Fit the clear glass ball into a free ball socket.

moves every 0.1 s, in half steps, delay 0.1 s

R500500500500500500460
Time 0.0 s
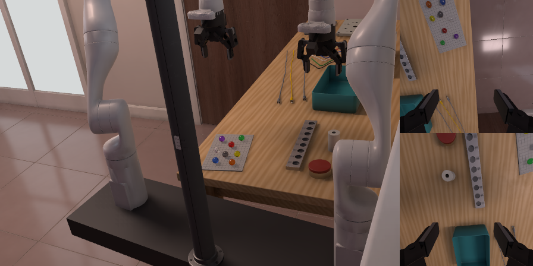C529 R572648583500600500415500553086e582553506 L495638616500600500415500552085e422548588

R486504497500500500460
R464512494503498499460
R438518491505496498500
R422524487508496496461
R410528483508494496500
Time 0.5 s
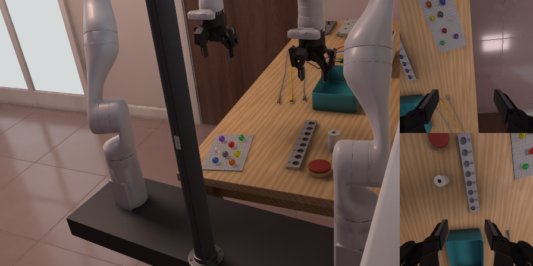C529 R562651581501600502414500551053e579552505 L495638616500600500415500552085e422548589

R406528484508494496500
R404530483508496496500
R404528483508496496500
R404528483505494498500
R404530483505494498500
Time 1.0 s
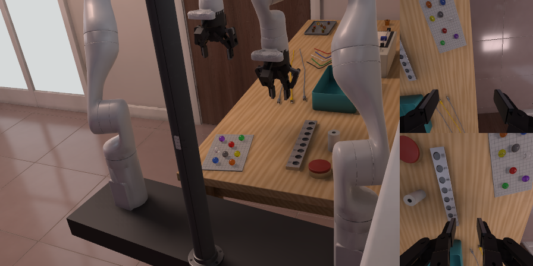C529 R536659577504599509412500547035e567550505 L495638616500600500415500552085e422548589

R404532483508494496500
R404530483508494496500
R404530483507496498500
R404532483507496498500
R404532483508494496500
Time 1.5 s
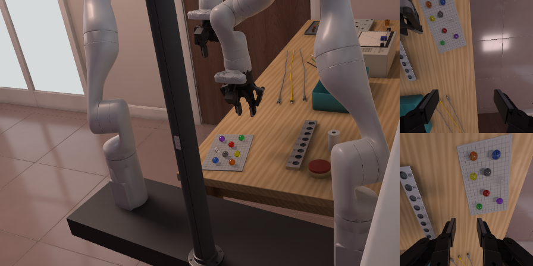C529 R510668572507599515410499543036e553552508 L495638616500600500415500552085e422548589

R405536486508494496500
R417542490508494496500
R432548495508494496500
R455548501507496498500
R475540504504496499500
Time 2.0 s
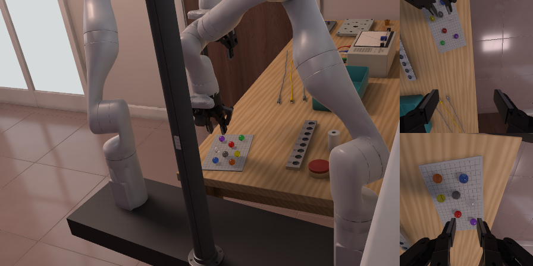C529 R487679570509597522408500538035e535559512 L495638616500600500415500552085e422548589

R494526504504498499500
R499512502
hold
hold
hold
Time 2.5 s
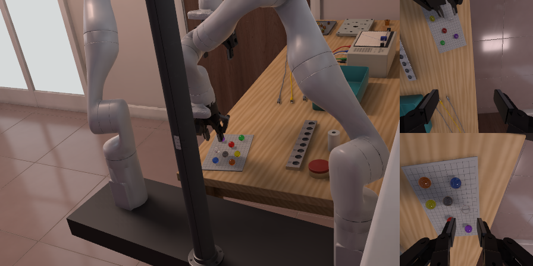C529 R485684571510597524407500537036e530562514 L495638616500600500415500552085e422548589

hold
R503514503
R504528508
R506538508
R505534510e488514511
R504528506
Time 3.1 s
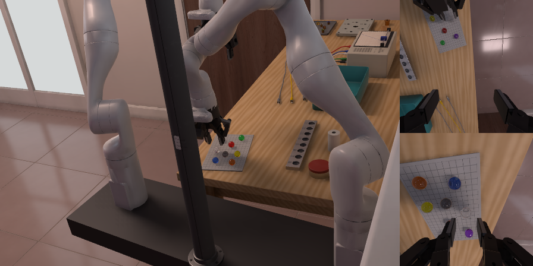C529 R486689572509597524407500537036e529564516 L495638616500600500415500552085e422548588

R501518503
R500508500
hold
hold
hold
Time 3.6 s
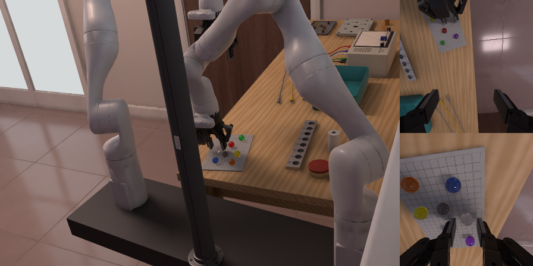C529 R487694573509597524407500537036e528566517 L495638616500600500415500552085e422548588

R500500500500500500481
hold
hold
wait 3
R500500500500500500495
hold
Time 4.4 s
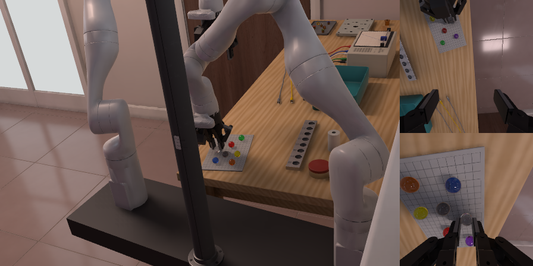C529 R487694573510597524407500537019e528566517 L495638616500600500415500552085e422548589

R500488500
R500468500
R510450495
R529442483
R555452470
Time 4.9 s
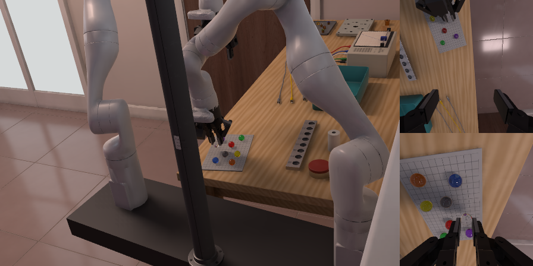C529 R488687572510597524407500537019e530563515 L495638616500600500415500552085e422548589

R576474459
R592496450
R593498446
R591498445
R591500445
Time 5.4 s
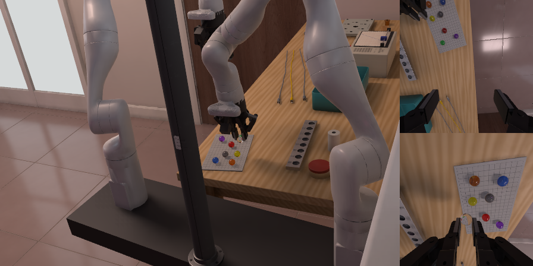C529 R508681561509596525407500537019e544550503 L495638616500600500415500552085e422548588

R593500448
R593498448
R587502450
R579504456
R561512464
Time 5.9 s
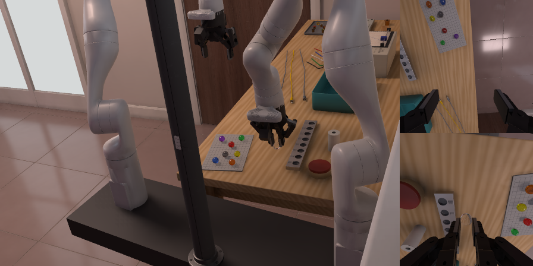C529 R533681546509596525407500537019e557542489 L495638616500600500415500552085e422548588

R538520477
R519520490
R508510496
hold
hold
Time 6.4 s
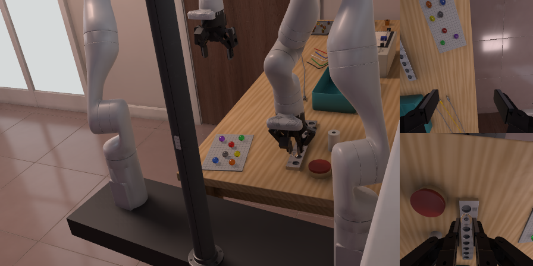C529 R543685540509597524407500537019e560541487 L495638616500600500415500552085e422548588

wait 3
R499500502
Re494500498
hold
hold
R502514505
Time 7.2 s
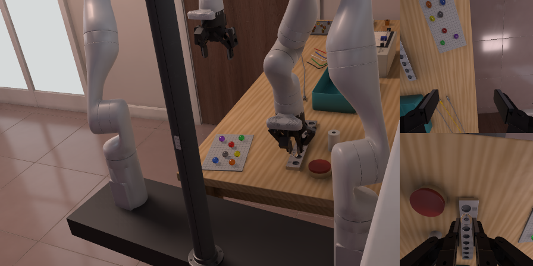C529 R543685541510597524407500537019e559541487 L495638616500600500415500552085e422548589

R503530510
R504536508
R502530505
R501522503
R500512500
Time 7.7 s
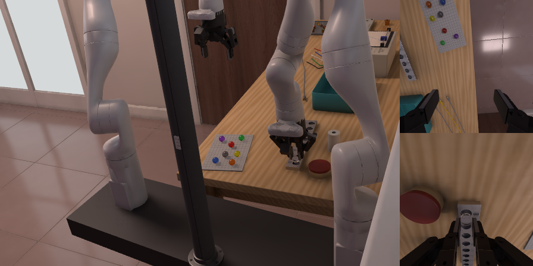C529 R544692542509597524407500537019e555544494 L495638616500600500415500552085e422548588

hold
R501502498
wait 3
R500500500500500500512
hold
hold
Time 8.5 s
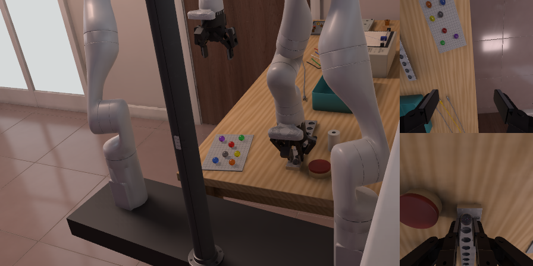C529 R543693542510597524407500537019e554545495 L495638616500600500415500552085e422548589

hold
hold
hold
R500496500
R498474493
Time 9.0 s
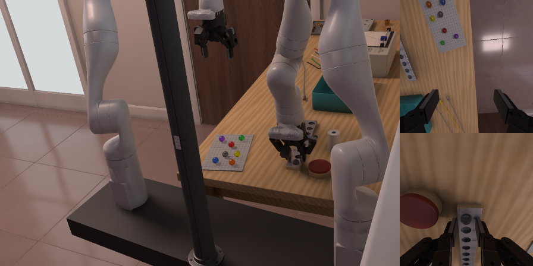C529 R543693542510597524407500537031e554545495 L495638616500600500415500552085e422548588

R496444488
R491420482
R491408478
R491416478
R493434483
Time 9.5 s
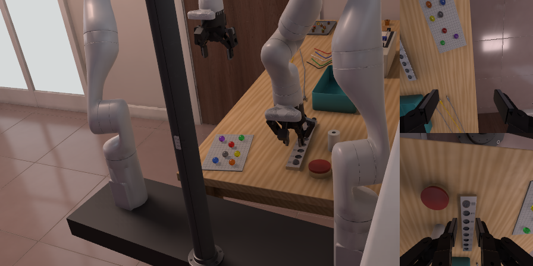C529 R542674538510596525407500537031e562538478 L495638616500600500415500552085e422548588

R494464492
hold
hold
hold
hold
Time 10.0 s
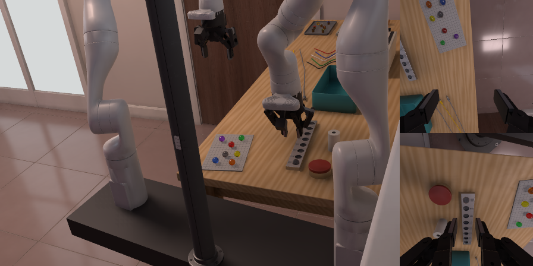C529 R541668536510597524407500537031e563536469 L495638616500600500415500552085e422548588

hold
hold
hold
hold
hold
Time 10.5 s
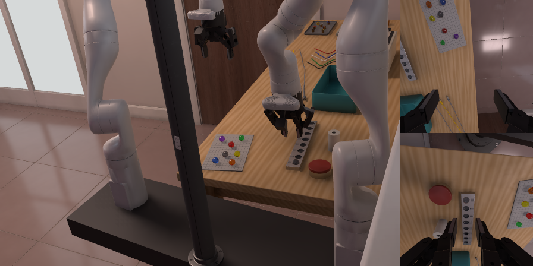C529 R541668536510597524407500537031e563536469 L495638616500600500415500552085e422548589

hold
hold
hold
hold
hold
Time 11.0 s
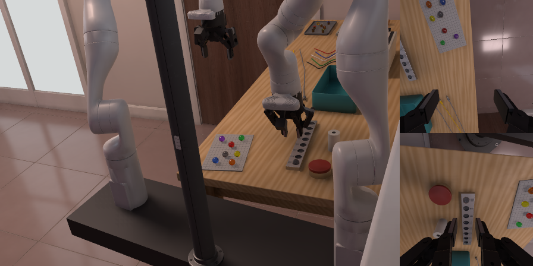C529 R541668536510597524407500537031e563536469 L495638616500600500415500552085e422548589

done
